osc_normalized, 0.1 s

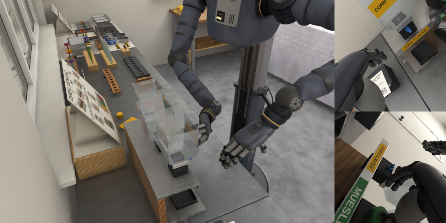R 484 173 197, 98 -18 1, 18 98 0, 45, tips 11 17 124, 24 77 125, 6 77 126, -10 40 66, -21 39 59. L 427 399 244, 0 0 -100, -94 34 0, 96, tips 15 23 117, 22 -117 118, 4 -118 118, -12 -118 115, -28 -115 95. Base. Camera 938 756 819, -46 -69 -56, -81 58 -5

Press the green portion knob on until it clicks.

[0.028, -0.007, -0.024, 0.000, 0.000, 0.000, 0.07, 0.006, 0.002, 0.001, 0.000, 0.000, 0.000, 0.000, 0.000, 0.000, 0.000, 0.000, 0.000, 0.000, 0.000, 0.000, -0.031, 0.004, 0.011, -0.001, -0.008, 0.000, -1.00, 0.000, 0.000, 0.000, 0.000, 0.000, 0.000, 0.000, 0.000, 0.000, 0.000, 0.000, 0.000, 0.000, 0.000, 0.000, 0.000, 0.000, 0.000]
